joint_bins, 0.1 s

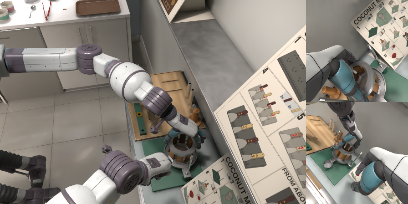R joints 129 74 -91 108 85 -62 17, 723 -381 242, 0 0 -100, 94 33 0, 13, tips 21 34 153, 23 82 155, 9 54 93. L joints 111 3 -76 69 52 -73 44, 884 -226 164, 1 2 -100, -94 35 0, 114, tips 21 10 153, 30 -124 154, 6 -124 154. Torso joints 419. Base. Camera 633 -705 1027, 16 63 -76, 98 -22 2

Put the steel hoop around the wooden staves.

128 128 128 128 128 128 128 29 128 128 128 128 128 128 128 128 128 128 128 128 128 128 128 128 212 128 128 128 128 128 128 128 128 128 128 128 128 128
